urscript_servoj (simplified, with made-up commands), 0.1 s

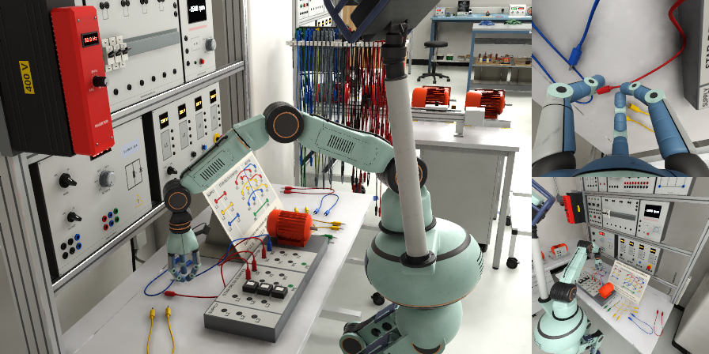R joints -30 49 69 -6 53 -91, 514 314 67, -1 0 -100, -57 82 0, 19, tips 0 -34 147, 7 4 147, -9 5 147. Torso joints 219. Base. Camera -187 1486 881, 33 -87 -36, -94 -34 -3
servoj([-0.5229, 0.8622, 1.2097, -0.1085, 0.9286, -1.5968])
rq_move(222)
set_thumb([0.000, -0.034, 0.147])
set_index([0.007, 0.004, 0.147])
set_middle([-0.009, 0.005, 0.147])
set_torso([0.219])
set_base([0.000, 0.000, 0.0000])

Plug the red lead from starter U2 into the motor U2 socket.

servoj([-0.5097, 1.0125, 0.9081, -0.0626, 1.1305, -1.3946])
set_index([0.008, 0.004, 0.147])
set_base([0.000, 0.000, 0.0001])
